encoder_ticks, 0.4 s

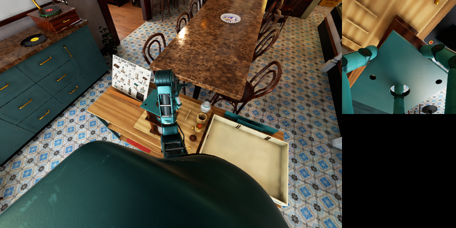R joints -46 31 113 -18 -106 -163, 416 301 372, 0 0 -100, -95 -31 0, 78, tips 0 -46 152, 40 23 152, -42 24 152. Torso joints 834. Base. Head 38 59. Camera 84 42 934, 41 32 -85, 62 -79 0
1524,2396,3334,1838,838,195,78,0,-46,152,40,23,152,-42,24,152,834,0,0,2048,2481,2715

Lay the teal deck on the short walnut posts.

1536,2373,3325,1870,872,196,63,0,-16,143,0,6,137,-1,-1,134,834,0,0,2048,2481,2715
